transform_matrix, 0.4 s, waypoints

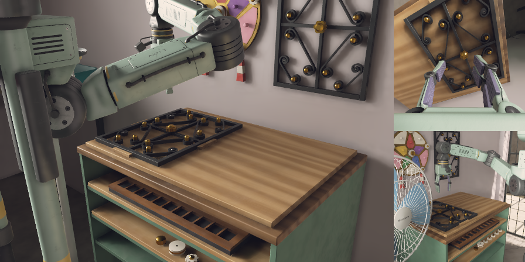R 658 145 189, 1 0 -100, 40 92 0, 60. Base. Camera -136 -697 477, 70 62 -36, 66 -75 -2
matrix: -0.917 0.399 0.005 0.658 0.399 0.917 0.001 0.145 -0.005 0.003 -1.000 0.189; gripper: 0.060
base: 0.000 0.000 0.000

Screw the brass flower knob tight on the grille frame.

matrix: -0.917 0.399 0.001 0.589 0.399 0.917 -0.001 0.122 -0.001 -0.001 -1.000 0.204
